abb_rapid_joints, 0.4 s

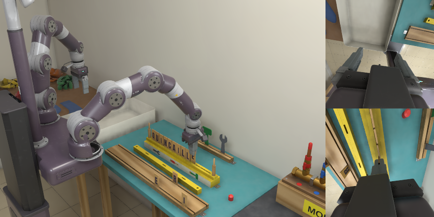R joints 13 49 16 75 10 36 -112, 549 -281 957, 10 8 -99, 100 0 10, 3. L joints 30 6 9 117 0 48 -30, 333 347 1150, 0 0 -100, 0 -100 0, 94. Torso joints 804. Base. Camera -475 -1314 1860, 58 70 -42, 77 -64 -2
T_ROB_R: MoveAbsJ [13.4,49.3,16.1,75.0,10.4,35.7,-112.0], vmax, fine, tool0;
T_ROB_R: g_MoveTo 2.7;
T_ROB_L: MoveAbsJ [30.4,5.6,9.5,116.9,0.1,48.0,-30.5], vmax, fine, tool0;
T_ROB_L: g_MoveTo 94.0;
Set_torso [803.9];
Set_base [0.0,0.0,0.0];

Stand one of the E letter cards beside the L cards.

T_ROB_R: MoveAbsJ [13.7,48.3,17.0,76.4,10.8,34.5,-112.7], vmax, fine, tool0;
T_ROB_R: g_MoveTo 0.0;
Set_base [-0.2,0.2,0.0];
